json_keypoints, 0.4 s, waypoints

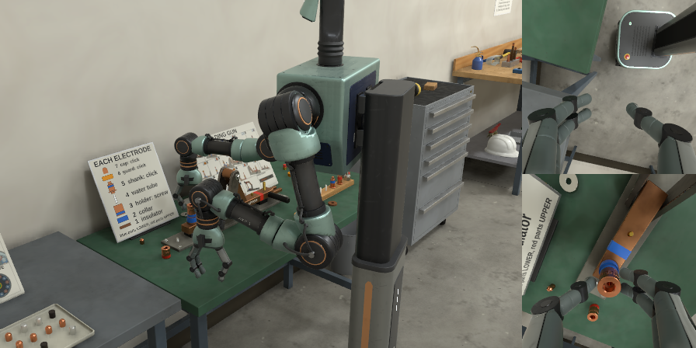R 611 -164 123, 0 0 -100, -95 -31 0, 31, tips 0 -26 145, 12 23 146, -12 21 146. L 293 230 147, 0 0 -100, -100 1 0, 48, tips 0 33 145, 12 -32 146, -12 -32 146. Base. Camera -408 1339 940, 41 -84 -36, -90 -44 -1
{"right": {"points": [611.5, -164.2, 242.6, 635.2, -155.7, 122.6, 586.7, -171.7, 122.7], "thumb": [0.0, -26.2, 145.0], "index": [11.5, 22.5, 146.4], "middle": [-11.5, 21.5, 145.9]}, "left": {"points": [293.9, 230.5, 266.8, 259.4, 230.7, 146.9, 327.6, 229.9, 146.7], "thumb": [0.0, 33.0, 145.4], "index": [11.5, -32.1, 146.4], "middle": [-11.5, -32.4, 146.4]}, "base": [0.0, 0.0, 0.000]}

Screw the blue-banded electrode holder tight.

{"right": {"points": [611.2, -164.1, 242.6, 636.6, -153.4, 122.5, 584.4, -173.7, 122.7], "thumb": [0.0, -26.9, 145.1], "index": [11.5, 26.8, 146.2], "middle": [-11.5, 26.7, 146.1]}, "left": {"points": [293.7, 230.4, 266.9, 259.4, 230.6, 147.0, 327.4, 229.8, 146.8], "thumb": [0.0, 32.7, 145.3], "index": [11.5, -31.6, 146.3], "middle": [-11.5, -32.0, 146.3]}, "base": [0.0, -0.1, 0.000]}
